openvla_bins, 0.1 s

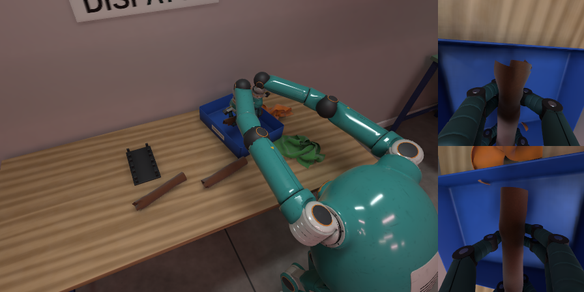R 157 -161 1366, -13 54 83, 55 74 -39, 23, tips 0 -19 145, 12 22 147, -12 20 147. L 71 -120 1328, -12 54 83, -55 -73 40, 0, tips 0 8 143, 12 -3 145, -12 -5 145. Base. Camera 977, 1 -69 -72

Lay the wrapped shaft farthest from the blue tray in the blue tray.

127 129 133 128 128 128 15 128 128 128 128 128 128 128 128 128 127 130 133 129 128 129 0 128 128 128 128 128 128 128 128 128 128 128 128
